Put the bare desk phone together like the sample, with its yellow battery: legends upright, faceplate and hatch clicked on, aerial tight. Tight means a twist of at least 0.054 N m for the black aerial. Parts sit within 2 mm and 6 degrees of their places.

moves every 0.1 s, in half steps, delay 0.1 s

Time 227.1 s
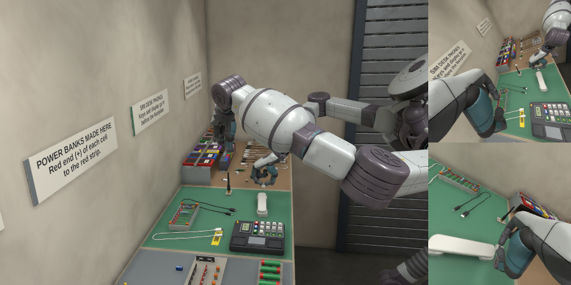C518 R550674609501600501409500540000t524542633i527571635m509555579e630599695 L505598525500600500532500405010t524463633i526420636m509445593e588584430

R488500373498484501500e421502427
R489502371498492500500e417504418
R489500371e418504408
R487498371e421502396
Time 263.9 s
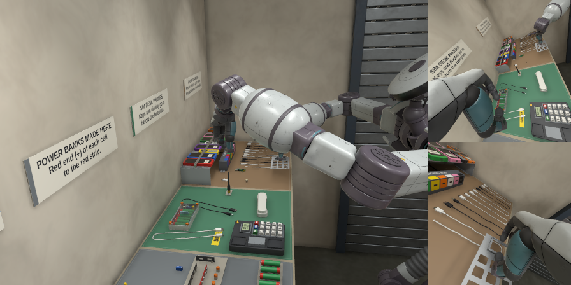C518 R587674701500600504524496597018t524531634i526583636m509555579e685605720 L505598525500600500532500405010t524463633i526420636m509445593e588584430

R450498376499486498500e402500472
R450500378498474500500e413496470
R452500379498466500500e416476467
R454500379498462500500e416470463
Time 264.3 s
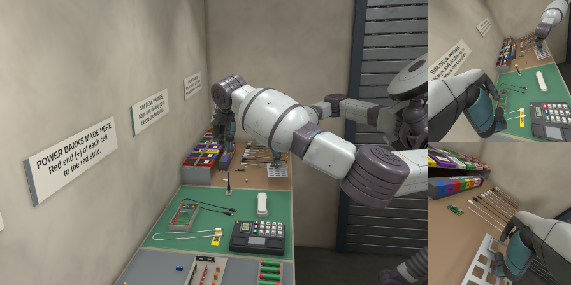C518 R576674674500600504510496599018t524531634i526583636m509555579e664605714 L505598525500600500532500405010t524463633i526420636m509445593e588584430

R454498379500462500500e417480459
R452498379498462501500e419472453
R452500379498460501500e418464447
R454500379498460500500e424474448
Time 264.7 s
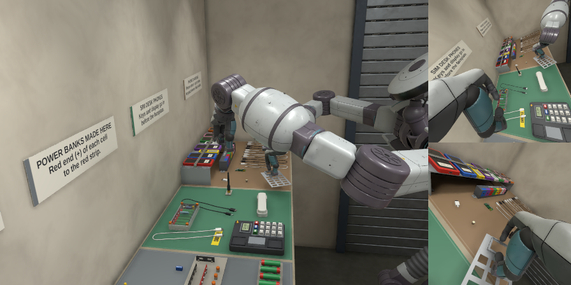C518 R565674648499600504481496598018t524531634i526583636m509555579e645599705 L505597525500600500532500405010t524463633i526420636m509445593e588583430

R454500379498460500500e429490447
R451498381498462501500e430492441
R453502381498462501500e431496440 Le498506500
R452500379498460501500e435494437
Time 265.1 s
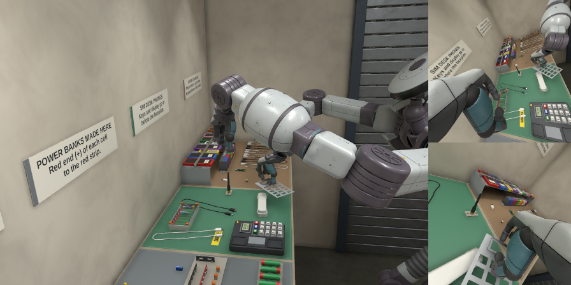C518 R554673621499600504453496588018t524531634i526583636m509555579e628595692 L505598525500600500532500405010t524463633i526420636m509445593e588583430

R454502379498460501500t502511495e438500433
R451496381498460501500e444496435
R453502381498462500500e445500431
R451500381498462501500e450510434
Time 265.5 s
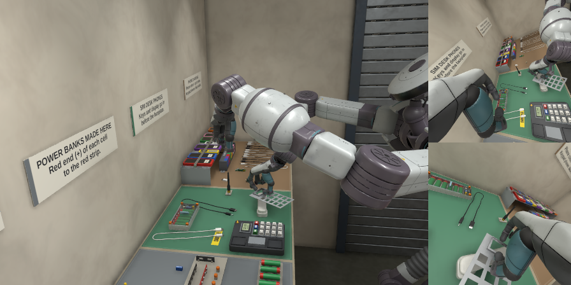C518 R542674592499600503427497568018t526531634i526583636m509555579e610594673 L506598525500600500532500405010t524463633i526420636m509445593e588584430

R451498381498460501500e456520438
R451502381498460501500e458518436
R449500380497460503500e459510426
R454502388497464503500e464508429
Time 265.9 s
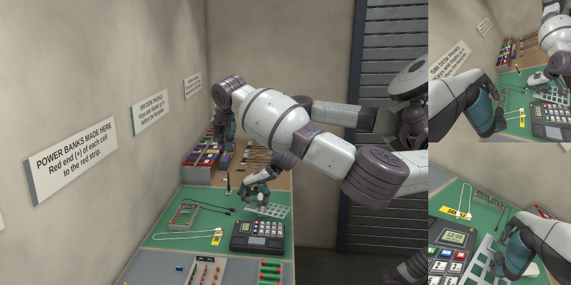C518 R533674568498600502412497547018t526531634i526583636m509555579e602596661 L505598525500600500532500405010t524463633i526420636m509445593e588584430

R459508399498468501500e470508437
R468512420498474501500
R475508444498480501500
R483504469498488501500
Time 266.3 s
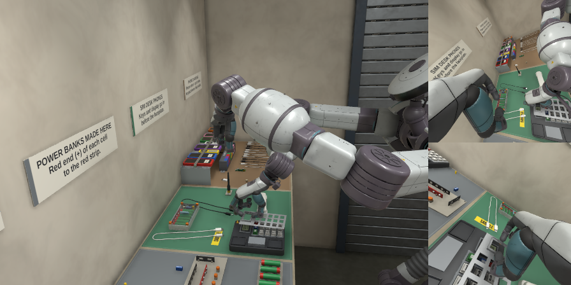C518 R525675548498600502403497526018t526531634i526583636m509555579e595598646 L505598525500600500532500405010t524463633i526420636m509445593e588584430

R492502490
hold
R500500502498500501500
hold
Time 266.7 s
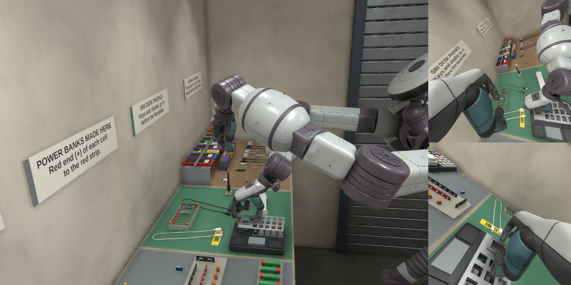C518 R523676545497600501403497522018t526531634i526583636m509555579e594599644 L506598525500600500532500405010t524463633i526420636m509445593e588584430

hold
R500516500500496500500
R498528500500492502500e501512504
R498522500498494501500e501508504
